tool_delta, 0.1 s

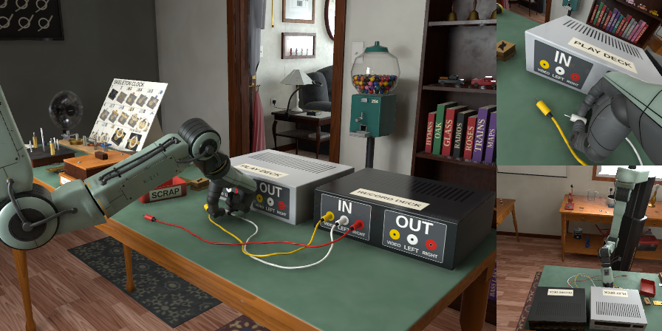R -57 400 1022, -17 97 19, 77 1 64, 0, tips 22 42 128, 25 67 130, 8 53 77, -14 51 68. Base. Camera 405, 0 26 97, 100 1 0

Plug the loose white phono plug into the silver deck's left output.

R498500480497499508500t501505498i501495498m500500500r500500500 B500500500
